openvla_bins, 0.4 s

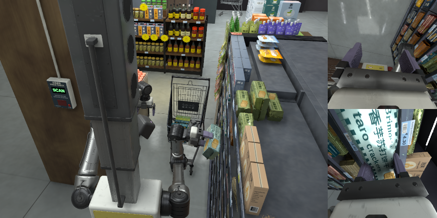R 236 161 1221, 97 20 -10, 11 -82 -57, 49. L -116 22 1488, 1 83 55, 100 5 -9, 94. Base. Camera 2203, -1 -83 -55

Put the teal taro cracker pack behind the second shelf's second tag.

128 128 128 128 128 128 127 128 128 128 128 128 128 255 122 129 127
